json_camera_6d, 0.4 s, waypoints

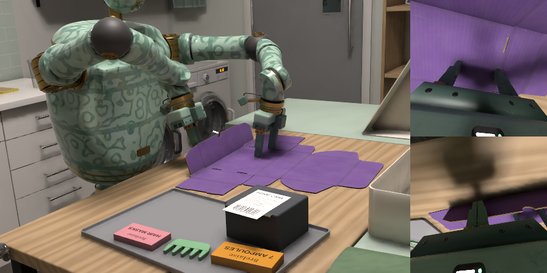R -18 33 1428, 32 94 8, 52 -25 81, 0. L 175 37 1495, -9 93 36, 55 -26 80, 75. Base. Camera 459, -6 -96 -26
{"right": {"position": [-0.018, 0.033, 1.428], "rotation": [-0.789, 0.220, 0.574, 0.523, -0.252, 0.814], "gripper": 0.000}, "left": {"position": [0.175, 0.037, 1.495], "rotation": [-0.830, -0.267, 0.489, 0.550, -0.255, 0.795], "gripper": 0.075}, "base": [0.000, 0.000, 0.000]}

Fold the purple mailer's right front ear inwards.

{"right": {"position": [-0.034, 0.064, 1.363], "rotation": [-0.819, 0.108, 0.563, 0.526, -0.251, 0.813], "gripper": 0.005}, "left": {"position": [0.175, 0.050, 1.498], "rotation": [-0.829, -0.272, 0.489, 0.553, -0.261, 0.791], "gripper": 0.076}, "base": [0.000, 0.000, -0.001]}
